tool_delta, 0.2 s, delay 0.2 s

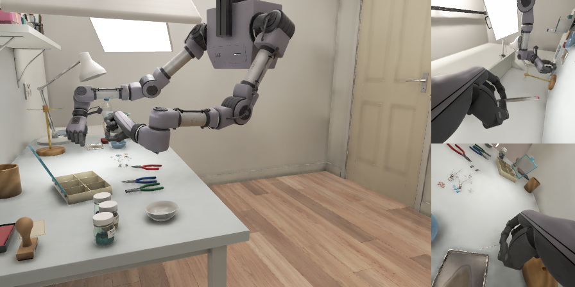R -606 343 1423, -1 100 6, 6 6 -100, 0, tips 16 42 108, 21 49 109, 5 44 65, -12 42 57, -28 39 53. L -375 210 1068, -93 36 12, 20 74 -64, 0, tips 15 -39 108, 21 -53 109, 5 -44 66, -12 -41 58, -27 -39 53. Base. Camera 1108, 0 23 97, 100 0 0

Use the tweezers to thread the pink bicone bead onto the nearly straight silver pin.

R501503500500500500500t501502499i500498499m500499500r500500500l500500500 L501499501500500501500t501497499i500503498m500501500r500500500l500500500 B500500500
